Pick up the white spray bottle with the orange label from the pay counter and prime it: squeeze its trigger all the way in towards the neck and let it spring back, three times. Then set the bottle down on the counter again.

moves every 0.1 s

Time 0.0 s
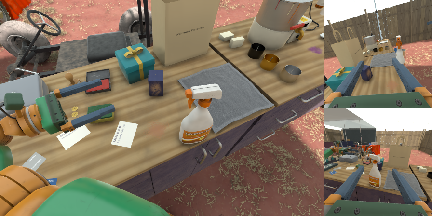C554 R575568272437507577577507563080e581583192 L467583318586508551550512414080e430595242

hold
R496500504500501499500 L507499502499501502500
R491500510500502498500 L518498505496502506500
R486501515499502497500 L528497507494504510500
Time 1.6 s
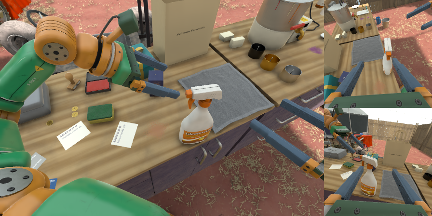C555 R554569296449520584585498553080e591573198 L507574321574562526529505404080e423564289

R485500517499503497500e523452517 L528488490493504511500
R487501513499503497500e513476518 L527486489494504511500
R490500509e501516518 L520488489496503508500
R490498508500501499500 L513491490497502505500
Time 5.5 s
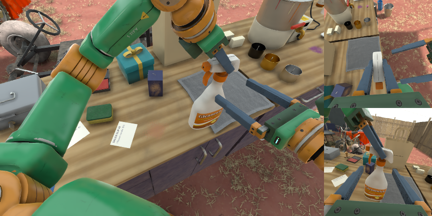C555 R541571313453523585587495549080e591580221 L540566326559577524537500407024e464552305

R496500501
hold
L497498497
hold
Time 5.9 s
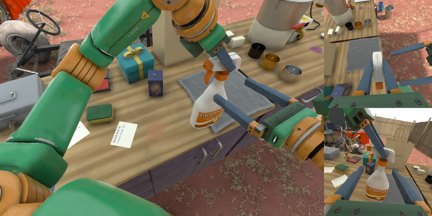C555 R540571313454523585587495549080e591580222 L540566327560577524537500407024e464552306

hold
R499500500
L499498499
hold
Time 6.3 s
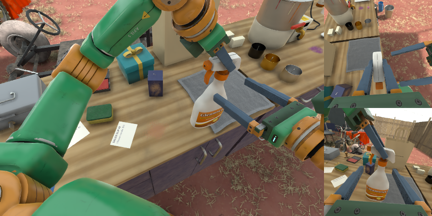C555 R540571313453523585587495549080e591580222 L540566327560577524537500407024e464552305

hold
R493505508
R487510519499501500500
R484510526
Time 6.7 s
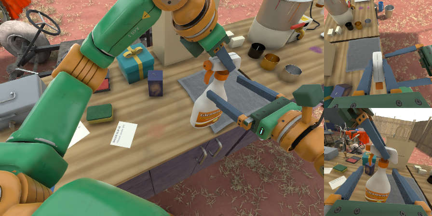C555 R537574319454524585587496548080e588584228 L540566327559577524537500407024e464552306

R484509527
R485507522500500500500
R489504515500500500492
R498502508
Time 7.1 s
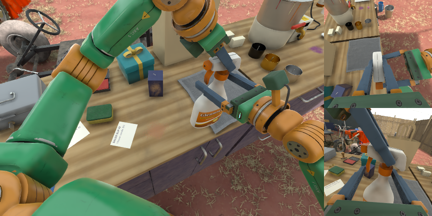C555 R532577328454524585587496549072e582587237 L540566327560577524537500407024e465552305

R505499503
R505499500
hold
hold
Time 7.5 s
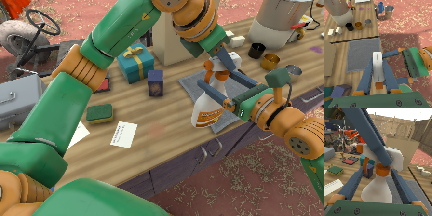C555 R534577330454524585587496548072e582586238 L540566327560576524537500407024e464552305

R499499498500500500460
R499499498500500500460
R501499499500501500460
R500498498500501500490
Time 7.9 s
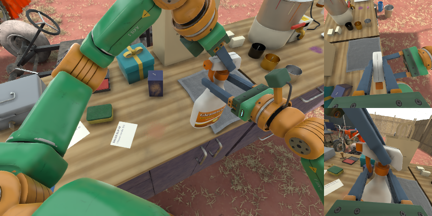C555 R534577329454525585587496548047e582586237 L540566327560577523537500407024e465552305

R499498498500500500490
R499498499501500500490
hold
hold
hold
